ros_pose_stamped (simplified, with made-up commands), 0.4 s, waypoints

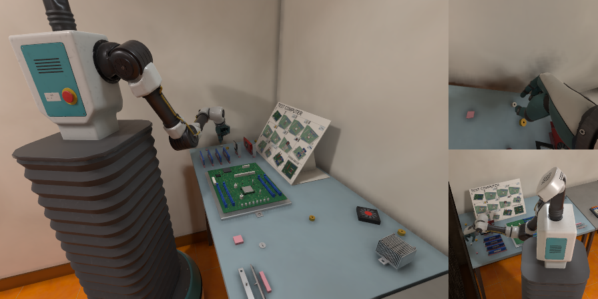R 550 -333 50, 3 0 -100, 100 -3 3, 11, tips 15 29 125, 15 66 126, 7 44 75, -10 40 66, -21 39 59. Base. Camera -614 -578 510, 90 18 -41, 17 -98 -6
pose: {position: {x: 0.5497, y: -0.3332, z: 0.0501}, orientation: {x: 0.719, y: 0.695, z: 0.011, w: 0.012}}
gripper: {position: 0.0110}
thumb: {thumb_x: 0.0149, thumb_y: 0.0286, thumb_z: 0.1248}
index: {index_x: 0.0153, index_y: 0.0655, index_z: 0.1258}
middle: {middle_x: 0.0066, middle_y: 0.0437, middle_z: 0.0746}
ring: {ring_x: -0.0099, ring_y: 0.0403, ring_z: 0.0660}
little: {little_x: -0.0214, little_y: 0.0394, little_z: 0.0592}
base: {forward: 0.0000, left: 0.0000, turn_left: 0.000}

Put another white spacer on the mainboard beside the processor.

pose: {position: {x: 0.5478, y: -0.3341, z: 0.0156}, orientation: {x: 0.717, y: 0.696, z: 0.014, w: 0.015}}
gripper: {position: 0.0109}
thumb: {thumb_x: 0.0148, thumb_y: 0.0287, thumb_z: 0.1248}
index: {index_x: 0.0151, index_y: 0.0653, index_z: 0.1257}
middle: {middle_x: 0.0066, middle_y: 0.0437, middle_z: 0.0747}
ring: {ring_x: -0.0099, ring_y: 0.0404, ring_z: 0.0662}
little: {little_x: -0.0207, little_y: 0.0389, little_z: 0.0594}
base: {forward: -0.0002, left: -0.0001, turn_left: 0.000}
